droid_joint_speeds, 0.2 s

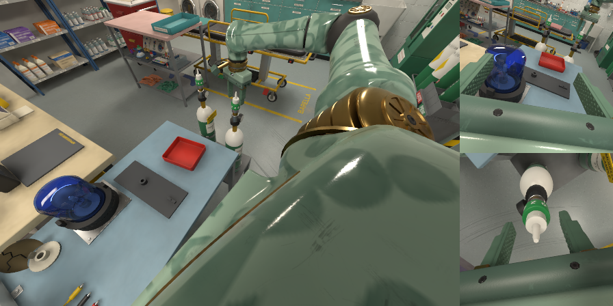R joints 116 77 -123 92 123 -94 143, 418 -506 189, 0 0 -100, 98 -21 0, 60. L joints -2 49 5 107 148 -67 123, 426 266 238, 41 -91 -7, -91 -42 4, 110. Torso joints 413. Base. Camera 88 -56 579, 36 -45 -82, -78 -63 0

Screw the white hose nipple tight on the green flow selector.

[0.23, 0.04, 0.10, 0.03, 0.22, -0.43, 0.18, 0.45, 0.00, 0.00, 0.00, 0.00, 0.00, 0.00, 0.00, 0.00, 0.000, 0.000, 0.000, 0.00]
